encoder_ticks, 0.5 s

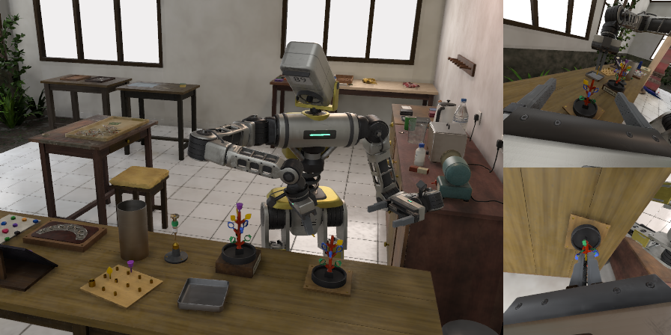R joints 95 45 -101 111 -78 66 -36, 400 -101 992, -5 33 -94, -99 -14 0, 4. L joints -4 18 13 116 -80 80 -64, 380 146 1018, 30 -95 -9, -96 -30 0, 110. Torso joints 462. Base. Camera 1675 -481 1649, -93 14 -33, 14 99 2
3130,2563,895,3310,1161,2795,1640,4,2003,2258,2196,3368,1140,2954,1323,110,462,0,0,2048

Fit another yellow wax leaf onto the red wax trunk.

3100,2493,889,3283,1125,2761,1688,6,2001,2256,2195,3365,1139,2954,1319,110,463,0,0,2048
